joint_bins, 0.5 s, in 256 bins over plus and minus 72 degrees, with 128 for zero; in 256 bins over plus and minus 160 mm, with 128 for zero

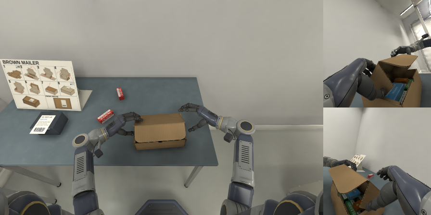R joints 27 11 -8 86 82 -81 -55, 482 -115 156, 12 75 -65, 65 43 62, 91, tips 15 -6 125, 22 101 125, 4 99 125, -12 98 122, -27 96 106. L joints 24 5 -2 80 92 -80 -76, 469 117 122, 26 -79 -56, -55 36 -76, 54, tips 16 -13 124, 21 -84 126, 4 -81 125, -13 -76 122, -27 -78 109. Torso joints 634. Base. Head 0 50. Camera 110 0 691, 64 0 -77, 0 -100 0

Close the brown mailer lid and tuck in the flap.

109 127 111 179 53 130 230 255 128 129 128 128 128 128 128 128 128 128 130 128 128 129 128 128 128 128 128 128 128 128 143 127 129 128 128 128 128 128 128 129 128 128 128 128 128 128 128 128 128 128 128 128
